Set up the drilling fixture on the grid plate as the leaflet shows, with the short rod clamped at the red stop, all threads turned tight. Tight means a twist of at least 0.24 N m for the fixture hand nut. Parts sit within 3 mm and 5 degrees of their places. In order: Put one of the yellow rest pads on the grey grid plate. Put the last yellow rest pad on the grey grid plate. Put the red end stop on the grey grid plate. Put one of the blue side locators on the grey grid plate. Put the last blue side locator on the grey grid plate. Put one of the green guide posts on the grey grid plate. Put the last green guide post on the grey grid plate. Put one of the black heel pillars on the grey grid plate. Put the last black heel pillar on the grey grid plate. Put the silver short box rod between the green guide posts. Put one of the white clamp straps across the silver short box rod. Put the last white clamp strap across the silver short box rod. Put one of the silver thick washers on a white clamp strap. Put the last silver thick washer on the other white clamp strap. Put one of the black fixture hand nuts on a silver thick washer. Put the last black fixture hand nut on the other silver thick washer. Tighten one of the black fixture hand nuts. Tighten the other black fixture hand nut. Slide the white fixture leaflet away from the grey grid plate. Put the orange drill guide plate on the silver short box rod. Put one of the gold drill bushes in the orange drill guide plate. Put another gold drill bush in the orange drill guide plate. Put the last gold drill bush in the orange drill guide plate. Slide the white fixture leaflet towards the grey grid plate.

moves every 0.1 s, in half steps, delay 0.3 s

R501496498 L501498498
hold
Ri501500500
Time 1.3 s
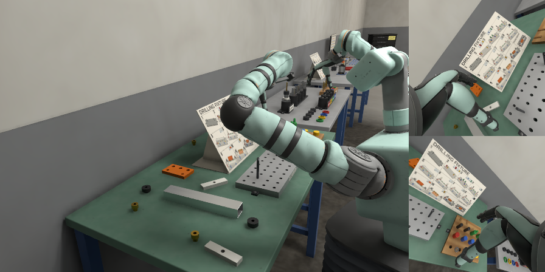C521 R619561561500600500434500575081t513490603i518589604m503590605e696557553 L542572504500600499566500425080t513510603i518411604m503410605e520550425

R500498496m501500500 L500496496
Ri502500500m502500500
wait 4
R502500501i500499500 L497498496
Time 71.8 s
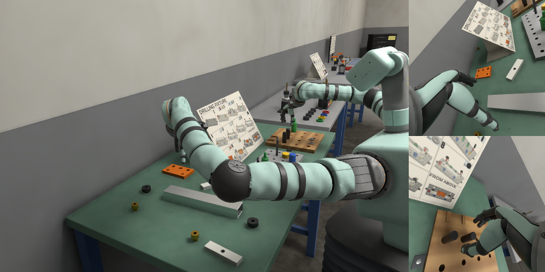C521 R600615605501600500462500593051t513507604i520571606m505571606e681578562 L477598472500600500520500402080t513510603i518411604m503410605e513577388

R550508589
R546510580502500501500
R534516560
R521520538502500501500
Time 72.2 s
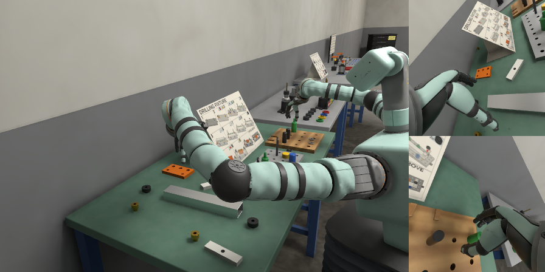C521 R612616626501600500462501593052t513507604i520571606m505571606e682581562 L477598472500600500520500402080t513510603i518411604m503410605e513577388

R511512517
hold
hold
hold
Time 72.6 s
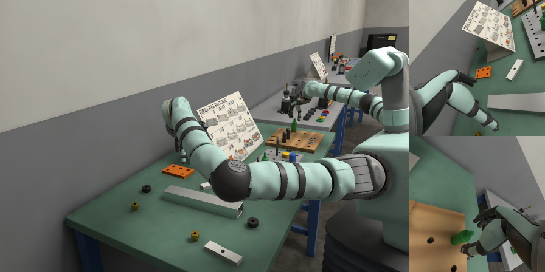C521 R618621638500600500462500592052t513507604i520571606m505571606e678584562 L477598472500600500520500402080t513510603i518411604m503410605e513577388

hold
hold
R499496497
R498496495
hold
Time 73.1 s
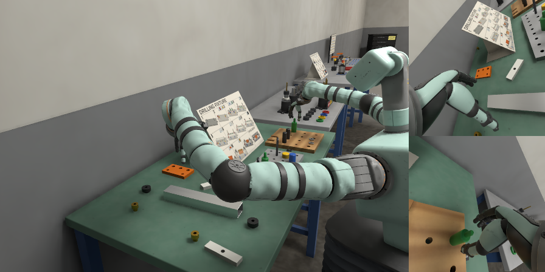C521 R619621638500600500462500593052t513507604i520571606m505571606e678584562 L477598472500600500520500402080t513510603i518411604m503410605e513577388

hold
hold
R500512496t500506500i500496500m500495500
R499526493
R501528494m500495500
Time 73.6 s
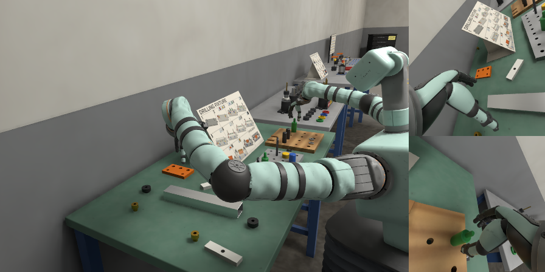C521 R618621638500600500462500592052t513507604i520571606m505571606e678584563 L477598472500600500520500402080t513510603i518411604m503410605e513577388

R502524496t500504500i500495500m500494500
R501518498t500504500i500494500m500494500
R502512496t500504500m500494500
R502504496t500504500i500493500m500494500
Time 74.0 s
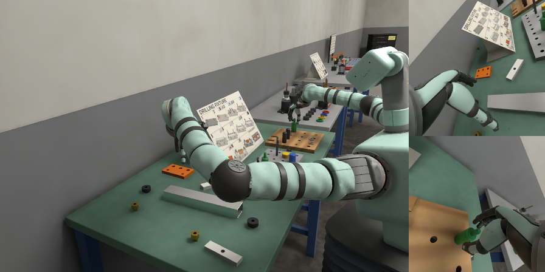C521 R618626637500600500462500592042t513512604i520568606m505566606e679586563 L477598472500600500520500402080t513510603i518411604m503410605e513577388

Rt499504500i500493500m500499500
Rt499504500i500493499
Rt500504500i500493499
Rt500505500i500498500
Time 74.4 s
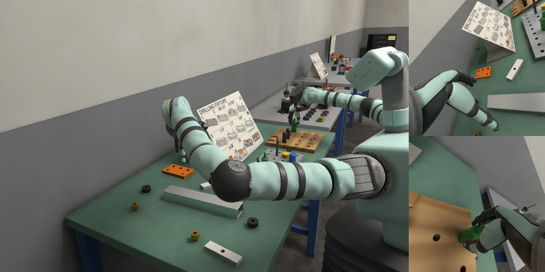C521 R618629637500600500462500592033t513516605i520562606m505561606e679588563 L477598472500600500520500402080t513510603i518411604m503410605e513577388

Rt500505500
Rt500503499i499497499m500497499
Rt501506498i499493498m500495498
Rt501511496i498491497m500492497
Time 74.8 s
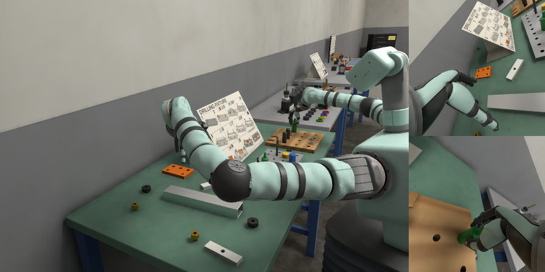C521 R618629637500600500462500592025t513520605i521555605m505560606e679588563 L477598472500600500520500402080t513510603i518411604m503410605e513577388

Rt501512497m500494498
R502492496t501508498i499494498m500496499
R504486497
R503468499
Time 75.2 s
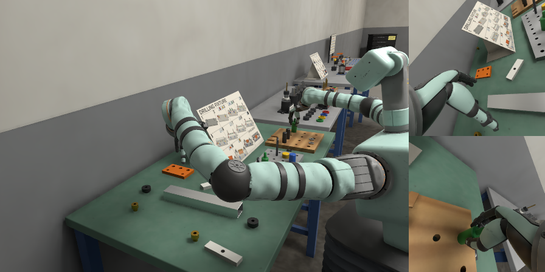C521 R618629637500600500462500593022t513522604i520555605m505558605e679588563 L477598472500600500520500402080t513510603i518411604m503410605e513577388

R500450496t501510498i499494499e488476501
R492436480t501512498i499493499m500495499
R484430462500502500500t501513497i499493498
R472436438i499492498
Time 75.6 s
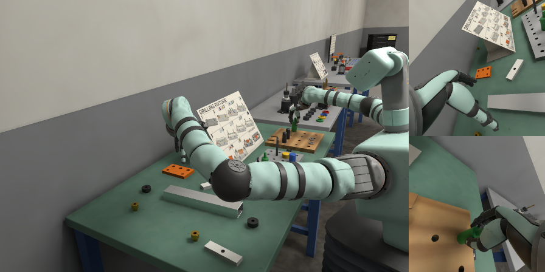C521 R618628638500600500462500592022t513522604i520554605m505558605e679587563 L477598472500600500520500402080t513510603i518411604m503410605e513577387

R461448419500504500500t501514496i499491497m500493498
R455460409
R452468405497504501500
R451474404
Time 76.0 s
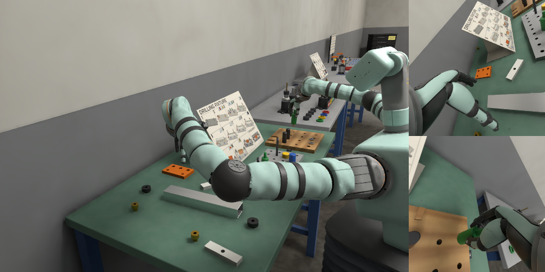C521 R614614630500600501463499593021t512522604i520554605m505558605e681580562 L477598472500600500520500402080t513510603i518411604m503410605e514577387

R452478403498502499500
R452478403498502499500
R452476403498504499500
R452476403e454472497
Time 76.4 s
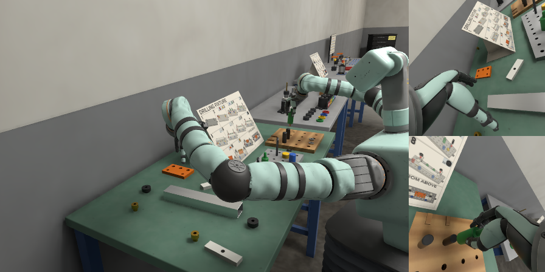C521 R603607610500600500466499594021t512522604i521553605m505558606e681576561 L477598472500600500520500402080t513510603i518411604m503410605e513577388

R452478403500502500500
R452478403
R452478403498502499500
R452476405
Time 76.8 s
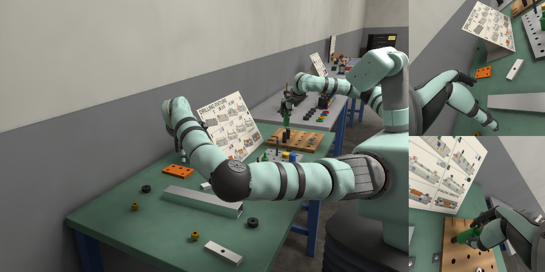C521 R593603589500600500468500595021t512523604i521553605m505558606e675571561 L477598472500600500520500402080t513510603i518411604m503410605e513577388

R452478405499502502500
R453488404499504502500
R457502405
R459526413500502500500
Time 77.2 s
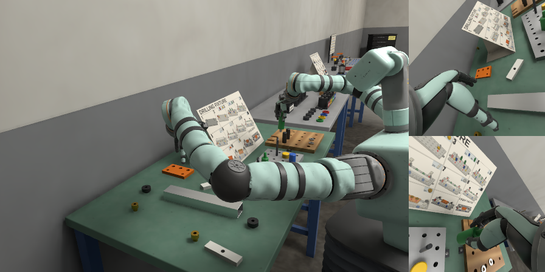C521 R581599568500600500469500595021t512523604i521553605m505558606e663564558 L477598472500600500520500402080t513510603i518411604m503410605e513577388

R464550427500504500500
R475570449
R487580468497502501500e463550501
R498570483e477550506
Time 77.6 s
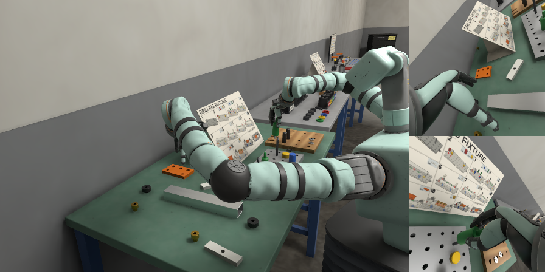C521 R572600550500600500472500596021t512523604i521553605m505558606e648558553 L477598472500600500520500402080t513510603i518411604m503410605e513577388

R503552495t503514496i498492498
R504524497
R504504497
hold
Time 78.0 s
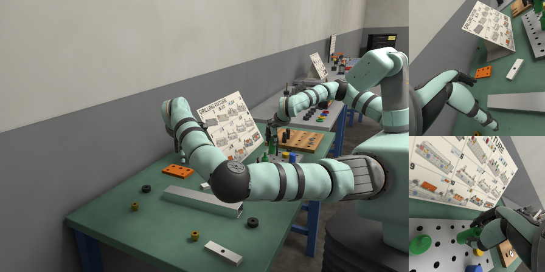C521 R566618539500600500474500597021t512523604i521553605m505558606e639566552 L477598472500600500520500402080t513510603i518411604m503410605e513577388

hold
hold
hold
R504494502
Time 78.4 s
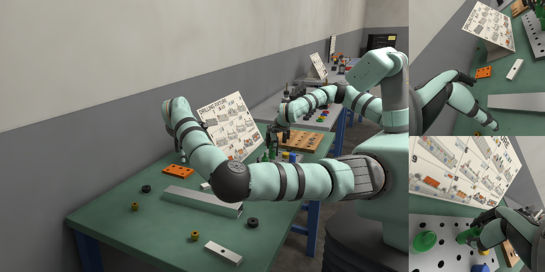C521 R566622539500600500474500596021t513523604i521553605m505558606e639568552 L477598471500600500520500402080t513510603i518411604m503410605e513577388

R505494503502502501500
R506494501
R504494500500500500500
hold
hold
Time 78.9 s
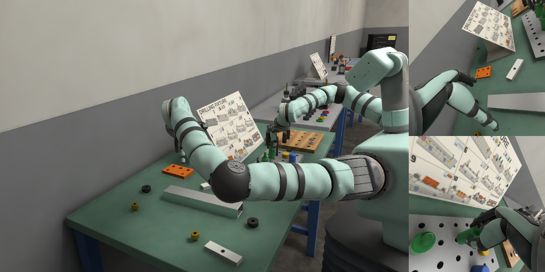C521 R567622540500600500474500597021t513523604i521553605m505558606e639568552 L477598472500600500520500402080t513510603i518411604m503410605e513577388

R499498497505500496500
R496500495506500492500
hold
R502498496501500498500
